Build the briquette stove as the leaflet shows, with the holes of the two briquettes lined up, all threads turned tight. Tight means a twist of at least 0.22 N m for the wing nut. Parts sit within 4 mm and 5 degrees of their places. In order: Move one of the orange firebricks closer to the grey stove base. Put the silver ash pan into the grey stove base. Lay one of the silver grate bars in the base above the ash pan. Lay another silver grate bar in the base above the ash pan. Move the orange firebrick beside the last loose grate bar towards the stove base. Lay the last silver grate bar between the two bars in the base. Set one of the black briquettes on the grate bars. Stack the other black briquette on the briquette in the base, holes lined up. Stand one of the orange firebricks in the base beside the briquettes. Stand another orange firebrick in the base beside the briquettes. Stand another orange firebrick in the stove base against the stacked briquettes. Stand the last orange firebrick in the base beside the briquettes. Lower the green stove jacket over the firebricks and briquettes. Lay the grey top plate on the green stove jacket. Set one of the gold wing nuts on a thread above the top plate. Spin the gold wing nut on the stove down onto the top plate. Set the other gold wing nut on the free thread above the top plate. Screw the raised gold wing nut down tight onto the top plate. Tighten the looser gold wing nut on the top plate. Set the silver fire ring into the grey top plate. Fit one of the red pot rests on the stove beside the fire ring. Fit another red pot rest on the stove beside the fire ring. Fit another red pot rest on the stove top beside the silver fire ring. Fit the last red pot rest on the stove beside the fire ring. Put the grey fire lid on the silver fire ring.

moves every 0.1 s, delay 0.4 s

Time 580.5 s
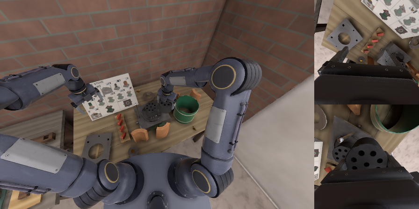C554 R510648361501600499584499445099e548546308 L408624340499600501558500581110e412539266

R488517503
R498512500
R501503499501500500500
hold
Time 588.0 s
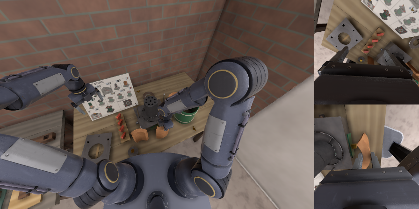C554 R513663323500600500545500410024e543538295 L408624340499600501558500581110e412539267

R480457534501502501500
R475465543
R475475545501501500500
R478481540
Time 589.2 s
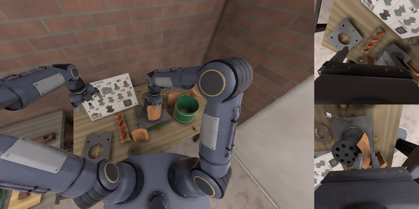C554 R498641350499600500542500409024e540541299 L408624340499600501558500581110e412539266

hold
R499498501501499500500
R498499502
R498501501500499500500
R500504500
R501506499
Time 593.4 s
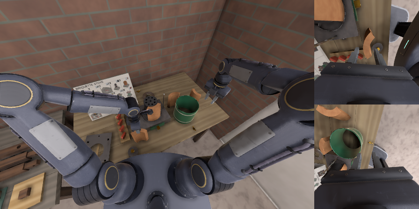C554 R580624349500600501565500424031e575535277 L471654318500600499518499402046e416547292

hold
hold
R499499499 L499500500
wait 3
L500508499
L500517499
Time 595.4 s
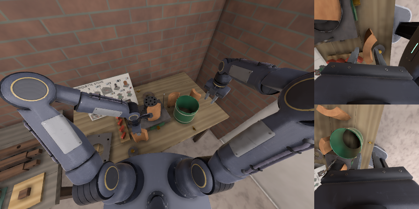C554 R580624349500600501565500424031e575535277 L471663318500600500518500402038e417552299

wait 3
L500488500500498500500
L500474501500495500500
L502459506501485500500
L503447510501474500500
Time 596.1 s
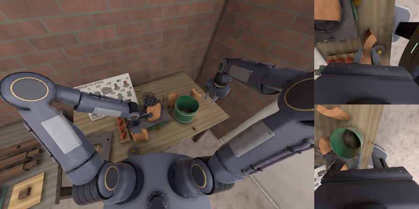C554 R580624349500600501565500424031e575535277 L471663318500600500518500402025e417552299

L504441512501468500500
R500500499 L504441512501466500500
L505441514501465500500
L504442515501464500500
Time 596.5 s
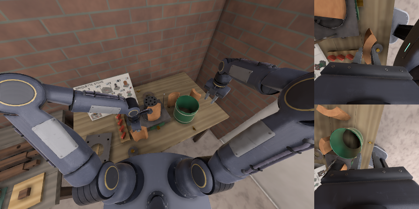C554 R580624349500600501565500424031e575535277 L471653319500600499529499404025e416547292

L503444519501463500500
L502445525501461500500
L501450532501461499500e507502513
L499456538501461499500
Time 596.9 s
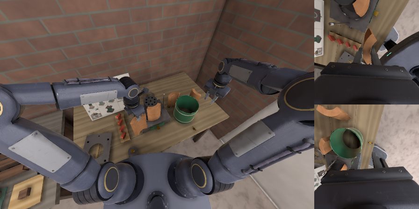C554 R580624349500600501565500424031e575535277 L473625326500600499577500436025e419539277

L497460546501461500500
L496471547501463500500
L496496539501471499500
L497523526502482500500
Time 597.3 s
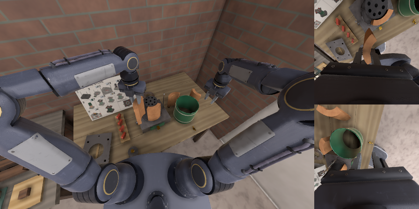C554 R580624349500600501565500424031e575535277 L474602338500600499599500490025e423539282

L497543512501492500500
L499552502
L500557498e493509512
L500555498500500500500
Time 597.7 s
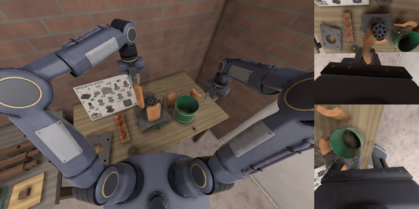C554 R580624349500600501565500424031e575535276 L473596356500600500593500538025e428543293

L501550499
L502540499
L503531499
L503521500
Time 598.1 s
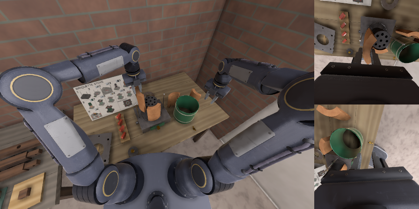C554 R580624349500600501565500424031e575535277 L473621358500600501591500542025e426547298

L502510500
L501503499
L501500499
hold
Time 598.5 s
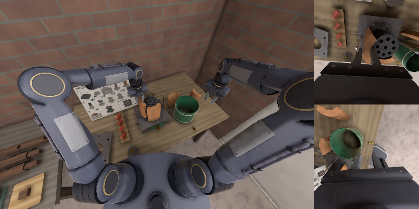C554 R580624349500600501565500424031e575535277 L473637359500600500591500542025e427550302

L500497499
hold
hold
hold
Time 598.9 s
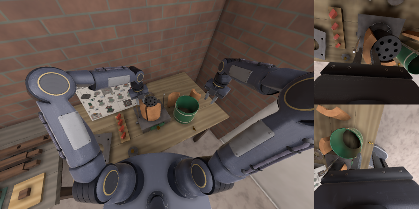C554 R580624349500600501565500424031e575535277 L474641359500600500591500542025e428551304

L501498499
L503498500
L502501500
L501504499
L500506498
L500505499
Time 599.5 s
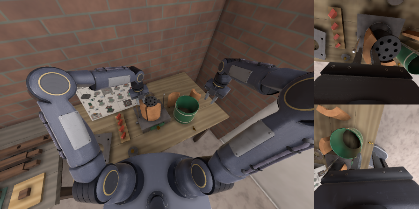C554 R580624349500600501565500424031e575535277 L475641359500600500591500542025e428551304

L500502499
L500500499
hold
hold
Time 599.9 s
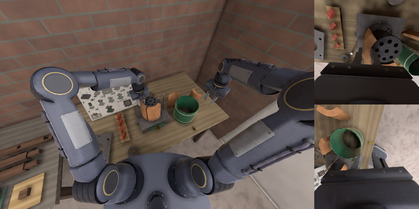C554 R580624349500600501565500424031e575535277 L475644359500600500591500541025e428552305

hold
L500499498500500500510
L500499498500501500507
hold
L500499498500500500500
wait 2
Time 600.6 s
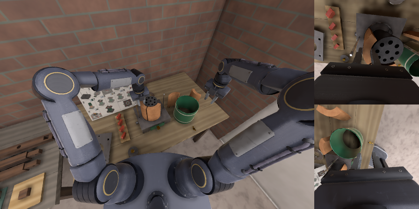C554 R580624349500600501565500424031e575535277 L475645359500600500591500541025e428553306

R500502504500505500514 L499493499
R501506513500513500500 L499481499
R501511523500523500500 L499466499500497500500e497492489
R501515532500532500500 L498454499500493500500
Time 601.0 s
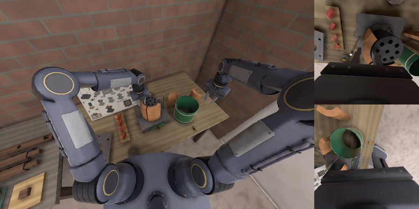C554 R580624349500600501565500424031e575535277 L475645359500600500591500541032e428552306

R501518538500537500500 L487454496500490500500
R502520542500540500500 L469463490500488500500
R502520542501540500500 L453480485499488500500
R502520541501540500500 L446493483499489500500
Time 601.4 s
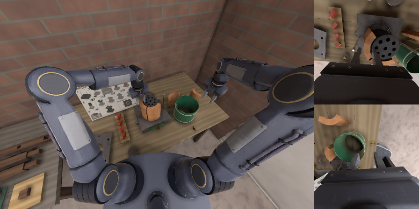C554 R580628357500600500543500410045e572538288 L475634359500600500590500544032e427549301

R502520542501541500500 L443501482500490500500
R502519542501541500500 L444503482500490500500
R502520540501540500500 L445503482500490501500
R502521539501538500500 L445503482500490501500
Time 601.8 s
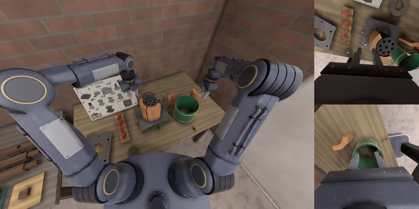C554 R581637375500600499484499401045e567549308 L460621355500600500581500559032e420542287

R501522532501531499500 L444503482499490500500
R501523519500518499500 L445503483499490500500
R501518507501508500500 L452502484500491500500
R501509502501503500500 L461501486500493501500
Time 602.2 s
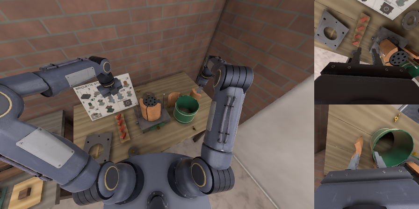C554 R582646394499600499430499428045e563565324 L435623348500600500571500570032e415539274

L475501491500496501500
R500499499500500500500 L490501497
hold
R500499499
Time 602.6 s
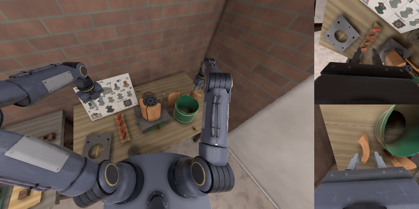C554 R583655401500600500415500448045e562574329 L413624341501600500560500580032e413538267

hold
hold
hold
hold
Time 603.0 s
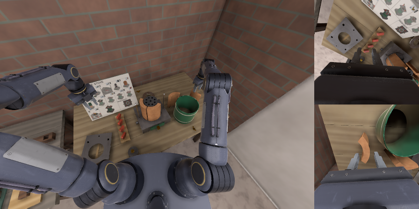C554 R583655401500600500415500448045e562574330 L408624340500600500558500581032e413538267

hold
R501499498 L501499498
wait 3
R500507499
R500515498501501500500
R500519498
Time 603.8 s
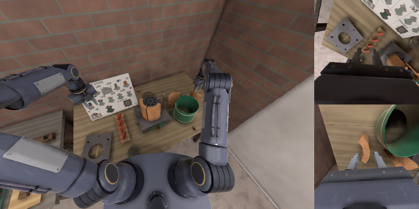C554 R583655401500600500415500448045e562574329 L408624340500600500559500581032e413538267

R500517498
R501511498
hold
hold
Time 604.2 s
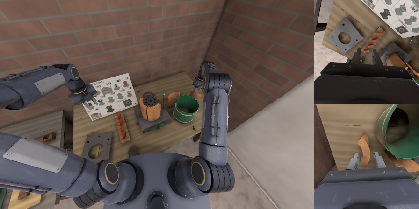C554 R583660401500600500414500449045e562575330 L408624340500600500559500581032e413538267

R500499499500501500460
R500499499500501500460
R500499499500500500460
R500499499500500500461
hold
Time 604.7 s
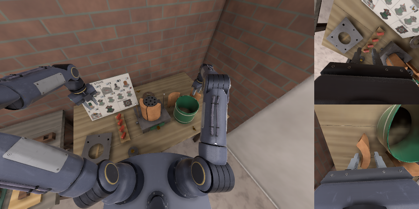C554 R583663401500600500414500449045e562576331 L408624340500600500559500581032e413538267

hold
hold
hold
hold
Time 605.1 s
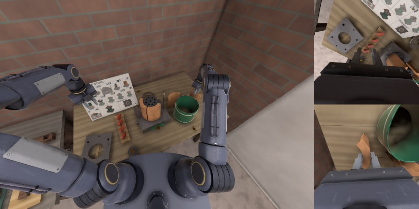C554 R583663401500600500414500449024e562576331 L408624340500600500559500581032e413538267

hold
R500487499500498500500
R500472499500494500500
R500454500501482500500
R499442499501469500500
R498437499501461500500
R494438498501458500500
R484443494501457500500
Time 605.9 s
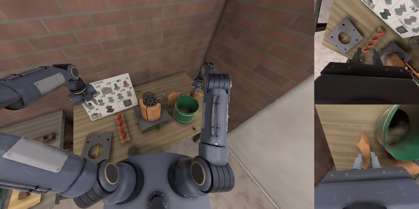C554 R583656400500600499418499443024e563572328 L408624340500600500559500581032e413538266

R473448489501457500500
R463454486500458501500
R457458484500458501500
R456461484501459500500
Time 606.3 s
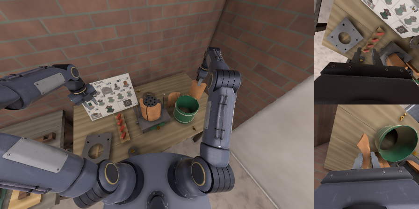C554 R582633400500600500457500410024e564566325 L408624340500600500559500581032e413538266

R455460483501459500500
R456459483500459500500
R455459483500458501500
R456461483500459501500
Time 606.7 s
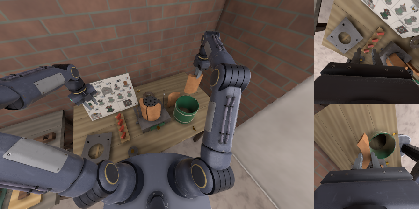C554 R564612394500600500528500404024e558553315 L408624340500600500559500581032e413538266

R454462483500458500500
R452470482501458500500
R451482481501458501500
R449496480500457501500
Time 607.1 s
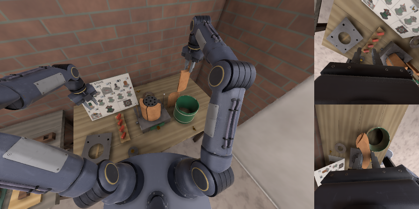C554 R547597388500600500574500433024e554549311 L408624340500600500558500581032e413538267

R450512481500459500500
R460529484500469500500
R473542488500479500500
R489550494499490500500
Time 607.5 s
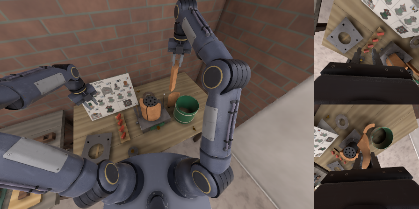C554 R523585380500600501600500500024e546546307 L408624340500600500559500581032e413538267

R499555498
R502557499
R501556499
R501551498
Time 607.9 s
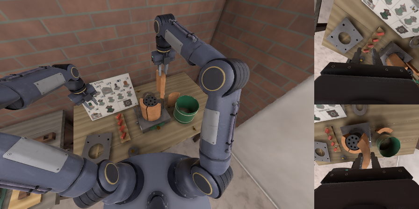C554 R507600375500600501591500541024e545545305 L409624340500600500559500581032e413538267

R500542498
R499532497500500500500
R497521497
R497511497
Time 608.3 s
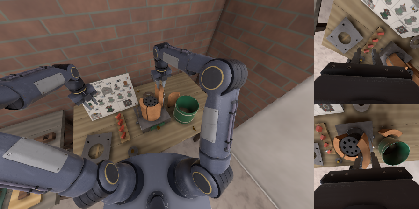C554 R507623375500600501591500542024e545547308 L408624340500600500559500581032e413538267

R499504498
hold
R501498499
hold
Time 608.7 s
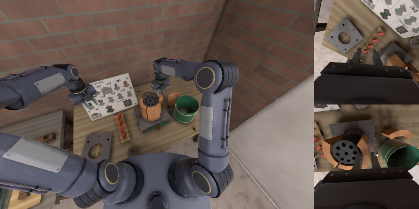C554 R506640374500600501591500542024e543550312 L408624340500600500559500581032e413538267

hold
hold
R497497498500498500500
R495498497500497500500
R496502498
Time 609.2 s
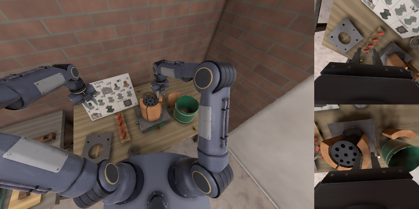C554 R506641374500600500591500542024e543551312 L408624340500600500559500581032e413538267

R499505498500499501500
R500506499
R500505499
R500503498
R501500498500500500500
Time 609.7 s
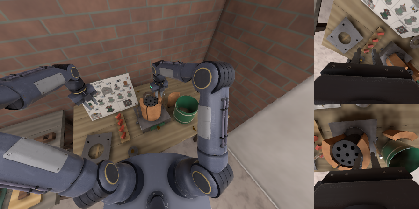C554 R505642374500600500590500544024e543551313 L409624340500600500559500581032e413538267

hold
hold
hold
R501501499500500500510
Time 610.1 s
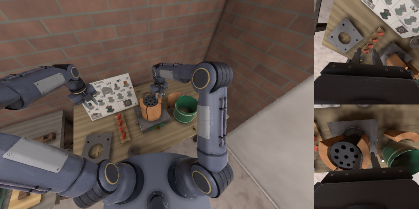C554 R504645374499600500590500544024e542552314 L409624340500600500559500581032e413538267

R501501499500500500507
hold
R500501498
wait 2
R501493499 L508500503500504500514
R501479499500501499500 L522500510500513500500
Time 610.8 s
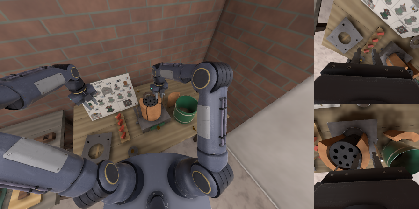C554 R504645374499600500590501544032e542552314 L408624340500600500559500581032e413538267

R503462499500505500500 L536501516500522500500e497506516
R506448498500511500500 L547501521500528500500e497508523
R520450493500515500500 L553502524500532500500
R540467486500517500500 L558502527501535500500
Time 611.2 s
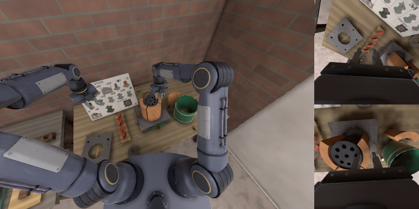C554 R504641373500600500590500544031e543551313 L413625342500600500565500576038e413539269

R556486482500517500500 L559502527501536499500
R562497480500516500500 L559501527500535499500
R562502480499515500500 L557502526500535500500
R562503480499515500500 L558502526501536500500
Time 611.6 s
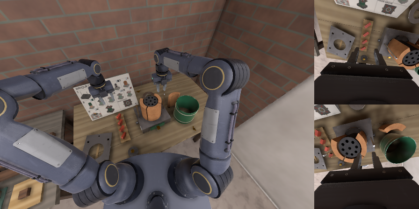C554 R514623371500600500597500525031e549543303 L435626352500600500593500538046e414543281

R562502480500515499500 L557502526501535500500
R562502479500515499500 L557502527501535500500e528525541
R560503480499514500500 L557502526501534499500
R558503481500514500500 L556503526500534499500
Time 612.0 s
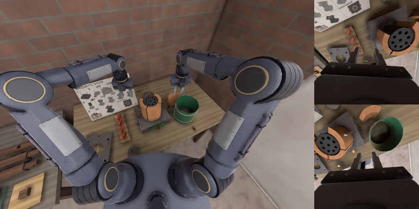C554 R540623362499600500600501501031e563538291 L460626364500600500599500484046e421550299

R553502482500513500500 L556502526500535500500
R543501485500510500500 L554502525501534500500
R527501490500506499500 L547502523501529500500
R512500495500503499500 L541502519501525499500
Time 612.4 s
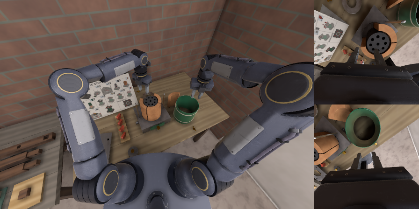C554 R567624353499600500598501479031e572535281 L486628376500600499577499436046e436561316

L526500512501517499500
L510499505501507500500
hold
hold
